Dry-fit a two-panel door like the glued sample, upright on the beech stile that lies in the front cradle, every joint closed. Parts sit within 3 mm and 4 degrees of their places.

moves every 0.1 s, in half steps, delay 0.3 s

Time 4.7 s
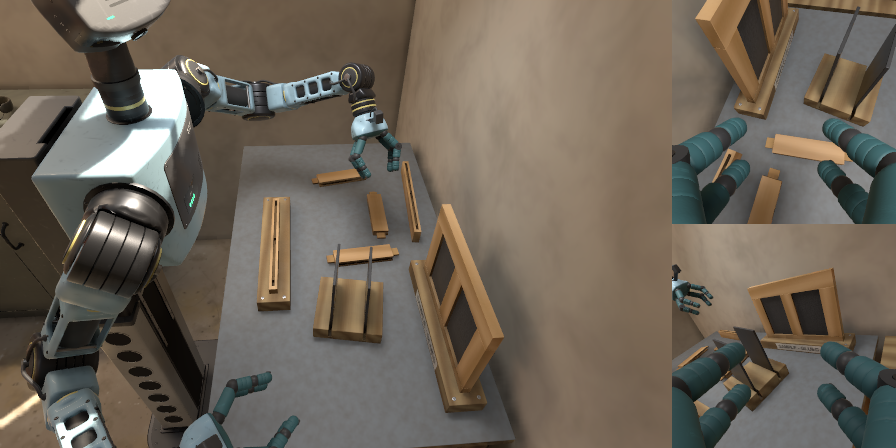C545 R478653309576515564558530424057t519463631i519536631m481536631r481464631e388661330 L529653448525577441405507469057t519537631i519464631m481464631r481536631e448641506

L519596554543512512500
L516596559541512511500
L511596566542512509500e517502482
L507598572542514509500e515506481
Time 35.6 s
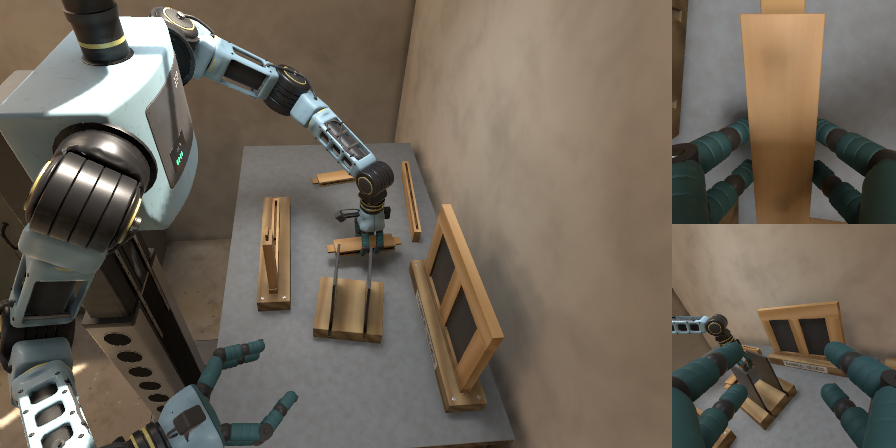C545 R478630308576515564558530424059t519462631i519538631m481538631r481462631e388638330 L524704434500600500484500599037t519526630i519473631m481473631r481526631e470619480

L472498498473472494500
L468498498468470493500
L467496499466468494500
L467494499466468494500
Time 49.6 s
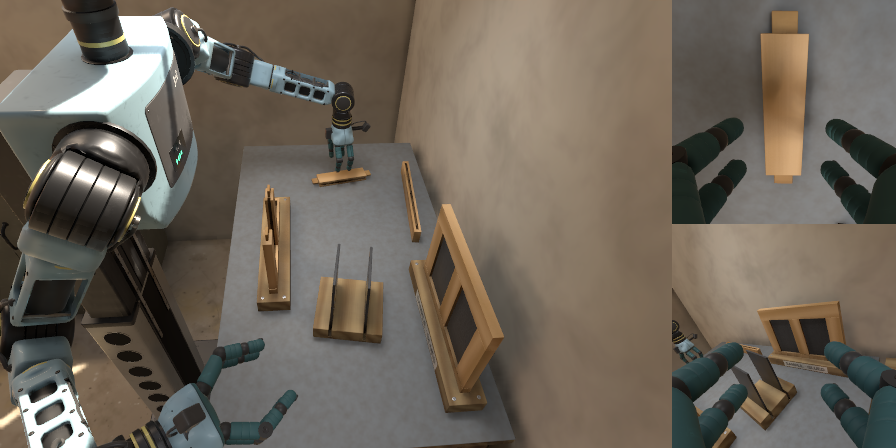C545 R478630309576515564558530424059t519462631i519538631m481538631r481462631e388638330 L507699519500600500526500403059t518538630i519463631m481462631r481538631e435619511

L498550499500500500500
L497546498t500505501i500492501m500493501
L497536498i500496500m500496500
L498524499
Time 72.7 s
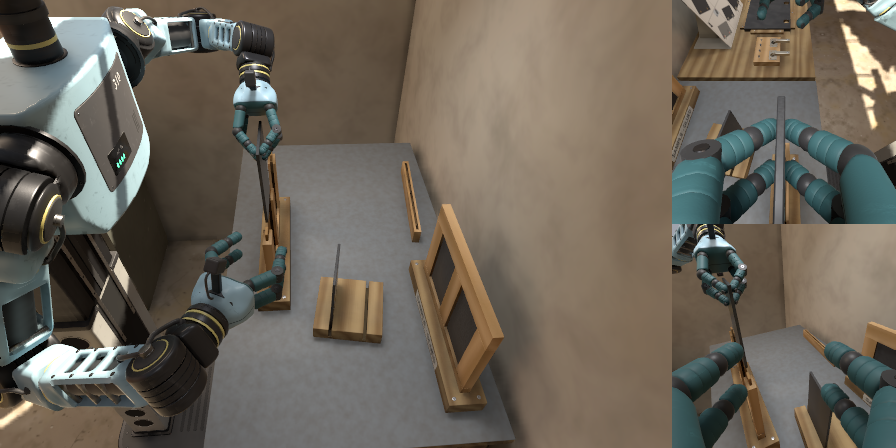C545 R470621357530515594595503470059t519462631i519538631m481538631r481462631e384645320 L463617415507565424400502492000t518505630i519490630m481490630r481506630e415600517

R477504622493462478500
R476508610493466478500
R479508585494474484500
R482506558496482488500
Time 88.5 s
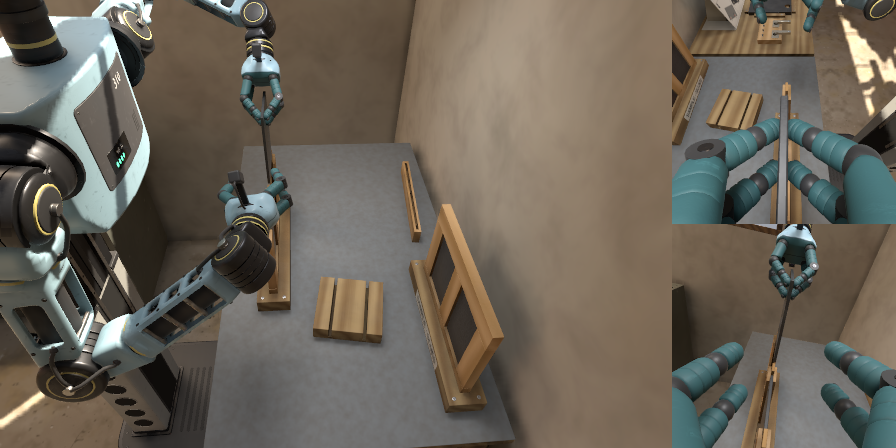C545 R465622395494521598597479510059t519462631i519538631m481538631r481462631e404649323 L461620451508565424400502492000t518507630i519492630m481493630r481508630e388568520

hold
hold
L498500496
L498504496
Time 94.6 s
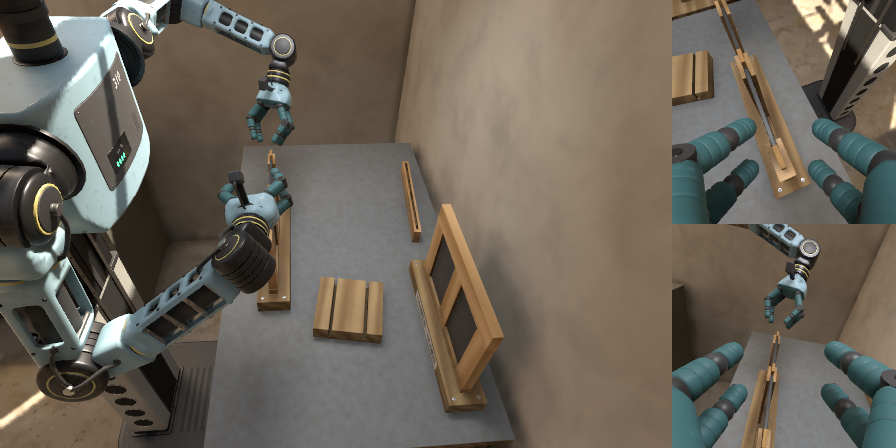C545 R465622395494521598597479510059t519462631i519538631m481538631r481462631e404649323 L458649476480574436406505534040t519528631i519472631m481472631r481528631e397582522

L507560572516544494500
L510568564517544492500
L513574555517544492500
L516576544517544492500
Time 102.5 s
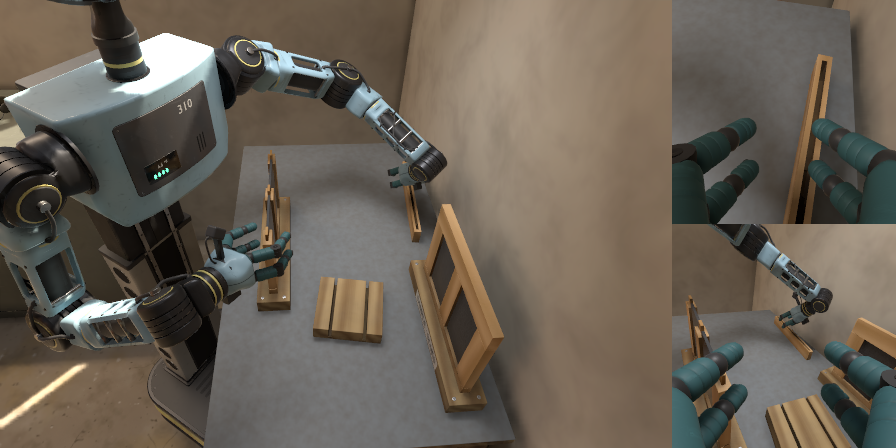C545 R470637375552521583585479452059t519462631i519538631m481538631r481462631e379664351 L556696495492573568599496516040t519528631i519472631m481472631r481528631e503621495

L512500511
L504498505502506501500
hold
hold
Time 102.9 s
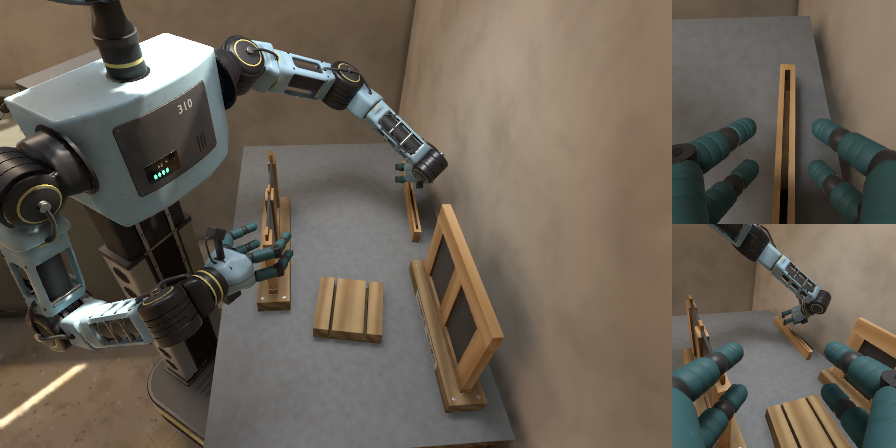C545 R470637375552521583585480452059t519462631i519538631m481538631r481462631e379664351 L563697499500570572600500500040t519528631i519472631m481472631r481528631e504622494

hold
L497506501
L497516505t500499500r500499500
L496530509499500497500t500492498i500511498m500511498r500488497
L494542513t500497500i500503500m500503500r500497500
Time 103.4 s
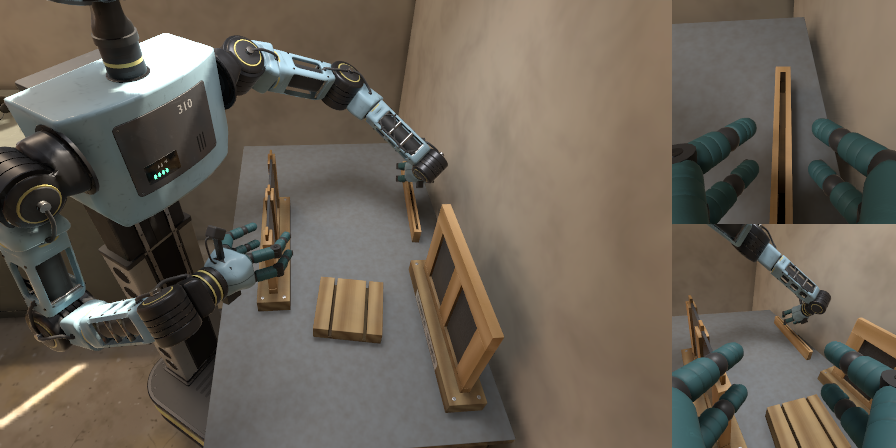C545 R470637375552521583585480452059t519462631i519538631m481538631r481462631e379664351 L563696500501570572600501498040t519528631i519472631m481472631r481528631e504622494

L494548515t500490497i500516496m500516496r500484495
L495548514t500502501i500498501m500498501r500503501
L497544512m500496501
L497540512m500492502r500508502
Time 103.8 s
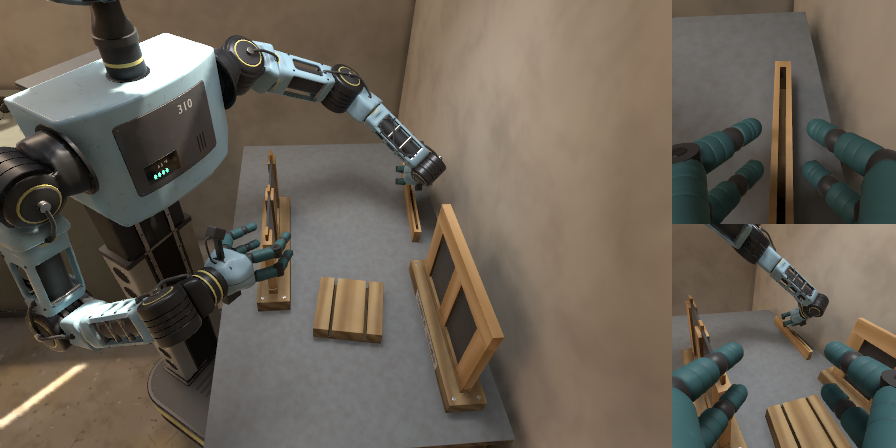C545 R470637375552521583585480452059t519462631i519538631m481538631r481462631e379664351 L563701501501570572600500498030t519523630i519477630m481477630r481522630e503624492

L496530509m500496501
L498520506
L498510503
hold
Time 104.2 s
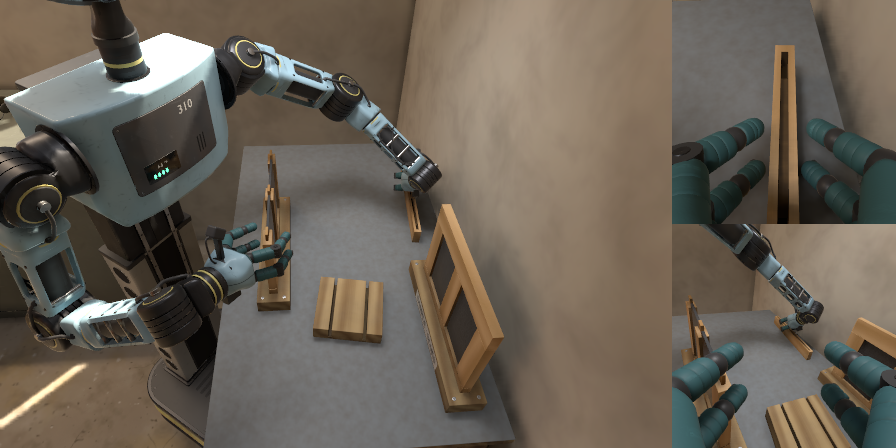C545 R470637375552521583585479452059t519462631i519538631m481538631r481462631e379664351 L563709504501570572600500498032t519525631i519477631m481476631r481523631e503628489

hold
Lt500494500i500506500m500506500r500495500
Lt500488500i500512500m500512500r500489500
R498500499 Lm500512500r500489500
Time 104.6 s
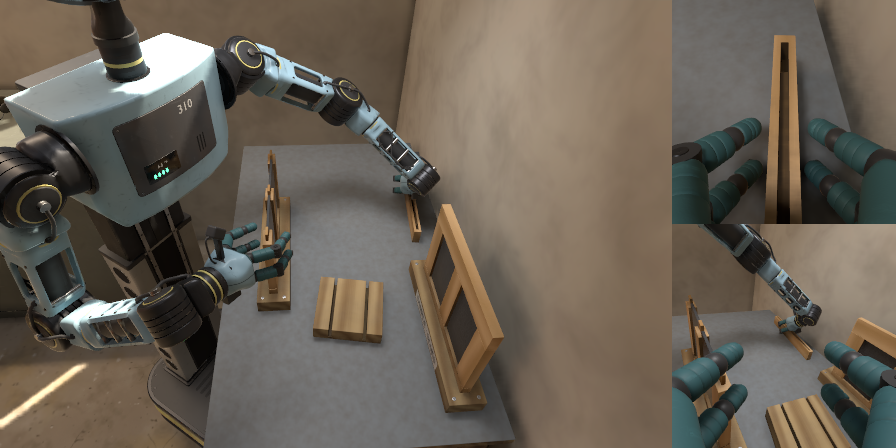C545 R470637375552521583585479452059t519462631i519538631m481538631r481462631e379664351 L563712505502570572600500498033t519525631i519476631m481475631r481525631e503629487

Lt500493498i500511497m500512497r500489497
Lt500485492i500524488m500524488r500477489
Lt500479488i500532481m500531481r500469482
L497496501t500481491i500529484m500528484r500472485
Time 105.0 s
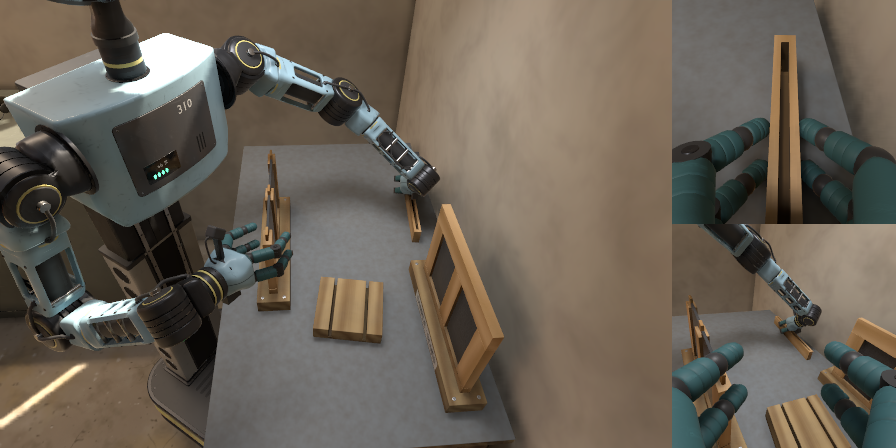C545 R470637375552521583585479452059t519462631i519538631m481538631r481462631e379664351 L563712505502570572600500498019t519518631i519482631m481481631r481519631e503629487

L497484501r500472485
L496470499
L498452499
L498438499
L498438499t500479490i500532480m500532481r500468481
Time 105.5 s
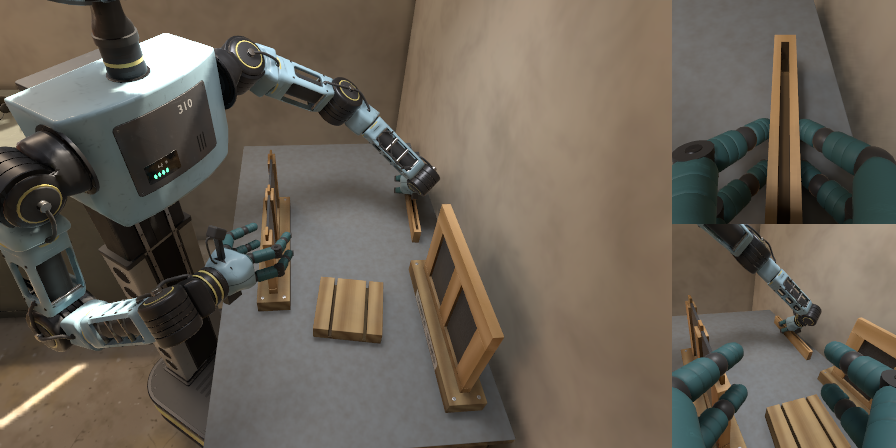C545 R471637375552521583585480452059t519462631i519538631m481538631r481462631e379664351 L563712505502570572600500498013t519515630i519485630m481485630r481515630e503629488

L496448499t500477488i500536477m500535478r500465478
L496468499t500474486i500538473m500538474r500462474
hold
L497492501i500538473
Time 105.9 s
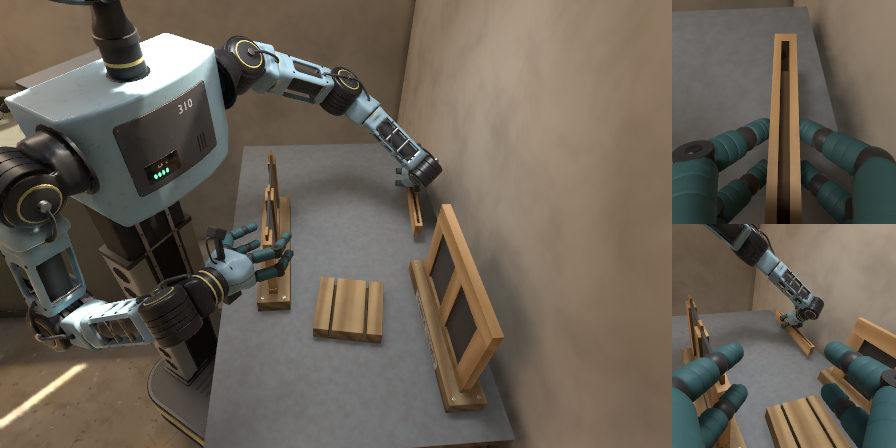C545 R471637375552521583585479452059t519462631i519538631m481538631r481462631e379664351 L563703504502570572600499498013t519515630i519485630m481485630r481515630e503624493

hold
hold
hold
B499500503
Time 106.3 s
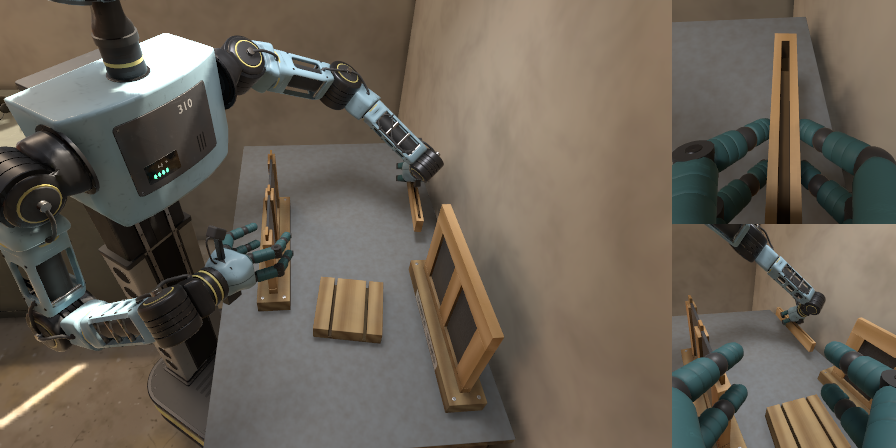C545 R471637375552521583585480452059t519462631i519538631m481538631r481462631e379664351 L563700505502570572600499498013t519515630i519486630m481485630r481515630e502622495

B495500512
B490501525
L494496501 B485501538
B481501550
B477501559
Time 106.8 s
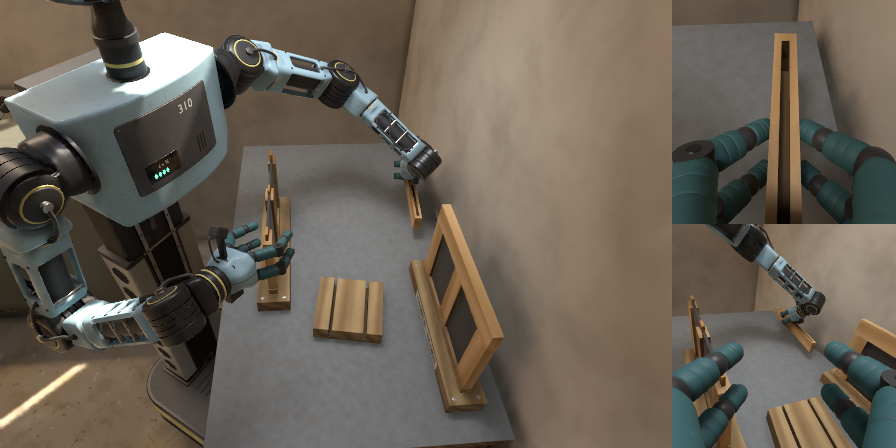C545 R471638377550521584587480454059t519462631i519538631m481538631r481462631e379664351 L560700509500569572600500501013t519515630i519486630m481485630r481515630e500622497

B475501566
B473501571
B471500574
B471500574
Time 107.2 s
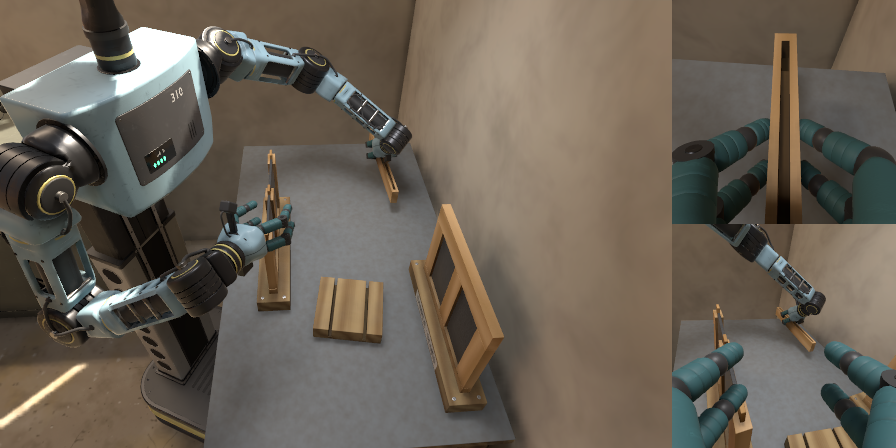C545 R470637391538521590592479466059t519462631i519538631m481538631r481462631e383664353 L540699534490569571599500514013t519515630i519486630m481485630r481515630e482622515

B473501572
B475501567
B477501559
B481501549
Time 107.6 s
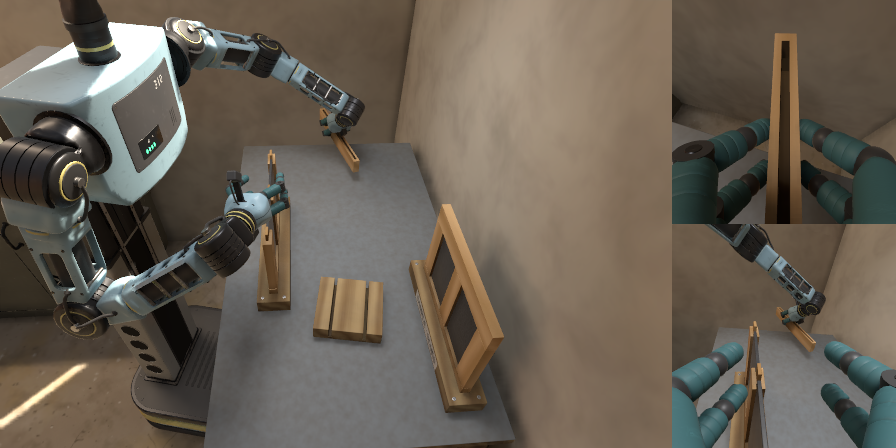C545 R464637413517521596597480487059t519462631i519538631m481538631r481462631e388664356 L501700568475570567593500536013t519515630i519486630m481485630r481515630e448622536

B485501538
B490500526
B495500513
hold
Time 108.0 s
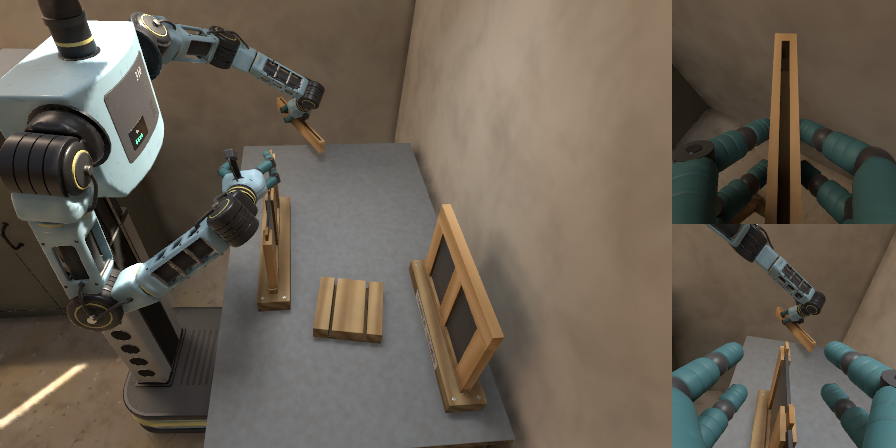C545 R455637431498521598598479507059t519462631i519538631m481538631r481462631e392664360 L460699590462570561585499553013t519515630i519486630m481485630r481515630e418622548

hold
hold
hold
hold
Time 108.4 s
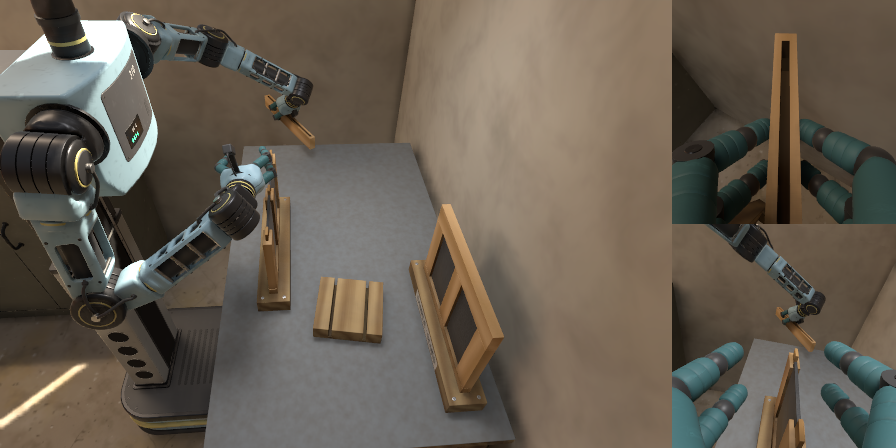C545 R453637434494521598597479510059t519462631i519538631m481538631r481462631e392664361 L453699593460570560583499556013t519515630i519486630m481485630r481515630e409622550

hold
hold
hold
R508500496499500504500t500505500i500495500m500495500r500505500 L505496486499502494500
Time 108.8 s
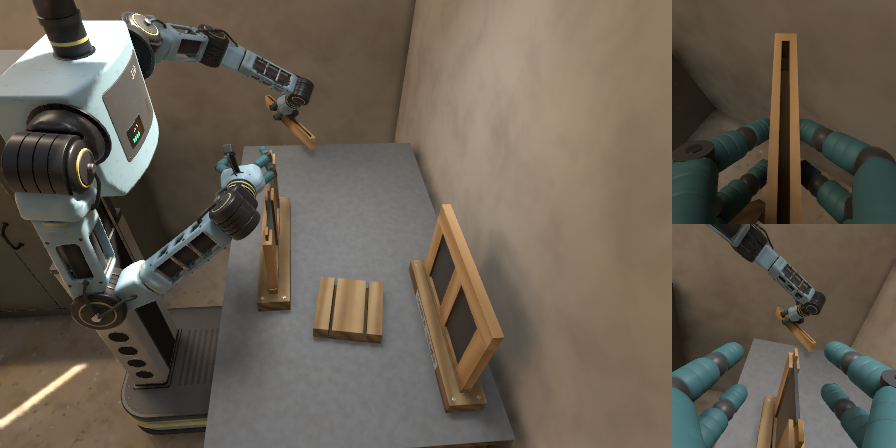C545 R453637434494521598597479510059t519462631i519538631m481538631r481462631e392664361 L453699593460569560583499556013t519515630i519486630m481485630r481515630e410622550

R519500493496502509500 L509494472500502490500
R539500488492504519500t500505500i500495500m500495500r500505500 L519488447499504480500
R559500484490508529500t500505500i500495500m500495500r500505500 L532486425499508470500
R576498481487510537500t500505500i500495500m500495500r500505500 L541480407499510463500t500475487m500538473r500462473
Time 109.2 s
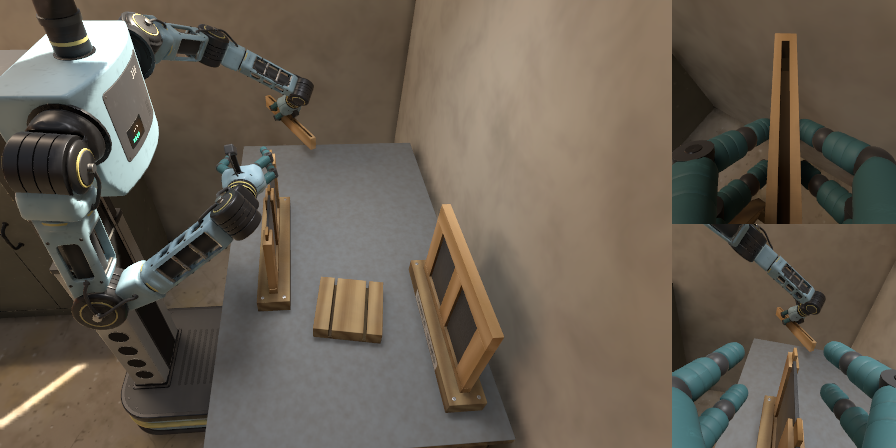C545 R454637434494521598598481510055t519465631i519536631m481536631r481464631e393664361 L454699592461570560583498556013t519515630i519486630m481485630r481515630e409622550

R583494481486512542500t500503499i500495499m500495499r500505499e590484503 L547478399498510457500
R582492486485512540500t500512497i500481495m500481495r500519495e588480506 L548474397496510456500
R579490491485512540500t500505500i500493499m500493499r500507499 L546472400494510455500
R574488494485512540500t500512497i500482495m500482495r500518495 L544470407493510457500
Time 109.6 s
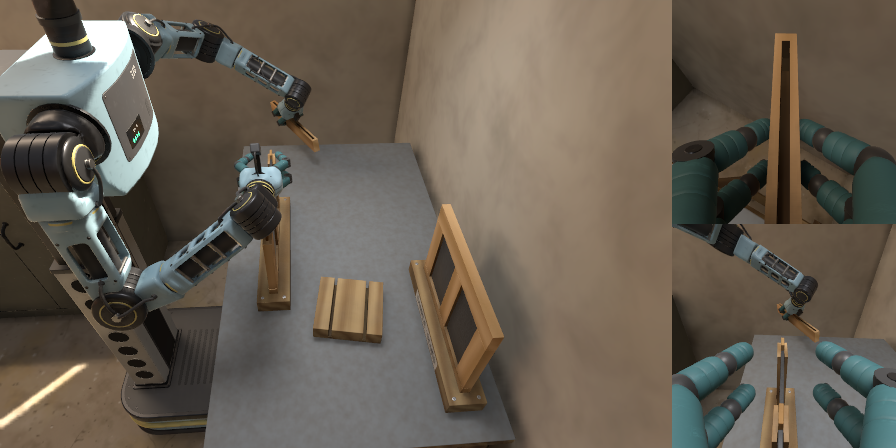C545 R464638431494526596600498507044t519471631i519531631m481531631r481469631e402663360 L460697580476575561584484552013t519515630i519486630m481485630r481515630e406620553

R572484498485514540500t500494502i500508502m500508502r500492502 L542470413493510457500
R569482501485514540500 L542468413493510457500
R566480506484514542500 L543464411491510456500
R561478510484514542500 L543460411491510456500
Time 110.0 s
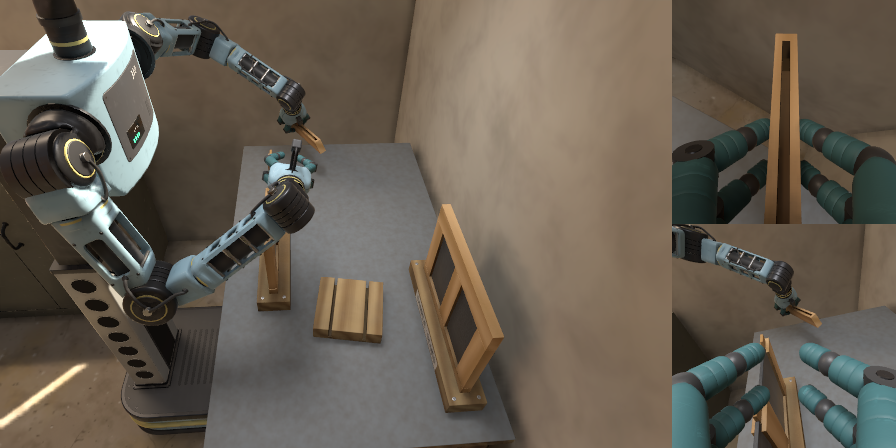C545 R476637430492532594598520501024t519479630i519519629m481519629r481481629e417659361 L467694566497580561581467548013t519515630i519486630m481485630r481515630e403618554

R556476517484514542500e568458524 L542458413491512453500
R551474520485516540500e563456528 L541456412491512453500
R545474526485516540500e557456529 L539452413491512453500
R539474529485516540500e553454529 L537450414491512453500
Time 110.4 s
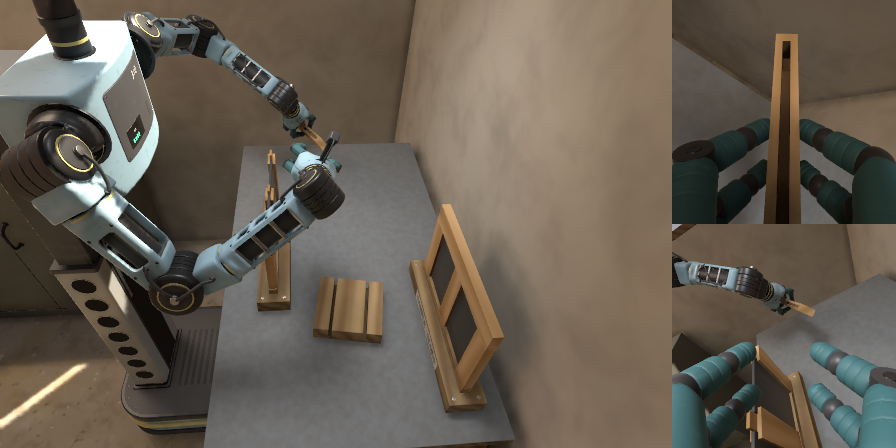C545 R489633431490539591589545490039t519472631i519527631m481527631r481473631e430652363 L476688549523579557572447545013t519515630i519486630m481485630r481515630e402617555

R534476532485514540500 L537448414491512453500
R530478535483514539500 L534446414493512454500
R525480538483514539500 L532444413492512451500
R520480542483514539500 L529440414492510451500
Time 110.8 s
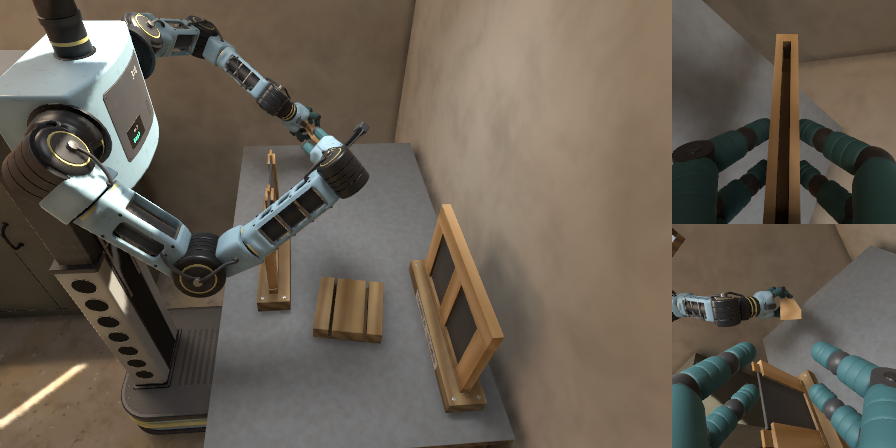C545 R497629436487544589574564479040t519472631i519528631m481528631r481472631e440645367 L484680535548572551558431543013t518515630i519486630m481485630r481514630e401618555

R513482545485514540500 L526438411491510453500
R507486546486514539500 L522438414493510454500
R504490548487512537500 L521438415491510456500
R500494550486512539500 L517436415491510456500
